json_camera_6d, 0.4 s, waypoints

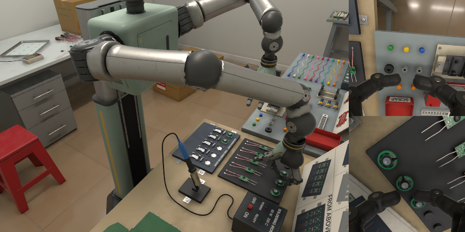R 357 205 861, 2 79 61, -46 -54 71, 16, tips 0 -18 129, 23 99 133, 0 16 131, -23 99 133. L 376 -82 1095, 4 82 57, 57 -49 66, 15, tips 0 17 129, 23 -103 129, 0 -16 130, -23 -102 129. Base. Camera 711, -4 -82 -57
{"right": {"position": [0.357, 0.205, 0.861], "rotation": [-0.889, 0.291, -0.353, -0.457, -0.538, 0.708], "gripper": 0.016, "thumb": [0.000, -0.018, 0.129], "index": [0.023, 0.099, 0.133], "middle": [0.000, 0.016, 0.131], "ring": [-0.023, 0.099, 0.133]}, "left": {"position": [0.376, -0.082, 1.095], "rotation": [-0.817, -0.299, 0.493, 0.575, -0.488, 0.657], "gripper": 0.015, "thumb": [0.000, 0.017, 0.129], "index": [0.023, -0.103, 0.129], "middle": [0.000, -0.016, 0.130], "ring": [-0.023, -0.102, 0.129]}, "base": [0.000, 0.000, 0.000]}

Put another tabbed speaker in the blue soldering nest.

{"right": {"position": [0.358, 0.224, 0.873], "rotation": [-0.889, 0.293, -0.352, -0.458, -0.537, 0.709], "gripper": 0.016, "thumb": [0.000, -0.018, 0.128], "index": [0.023, 0.102, 0.129], "middle": [0.000, 0.016, 0.131], "ring": [-0.023, 0.102, 0.129]}, "left": {"position": [0.376, -0.082, 1.095], "rotation": [-0.817, -0.299, 0.493, 0.575, -0.488, 0.657], "gripper": 0.016, "thumb": [0.000, 0.018, 0.128], "index": [0.023, -0.103, 0.129], "middle": [0.000, -0.016, 0.130], "ring": [-0.023, -0.102, 0.130]}, "base": [0.000, 0.000, 0.000]}
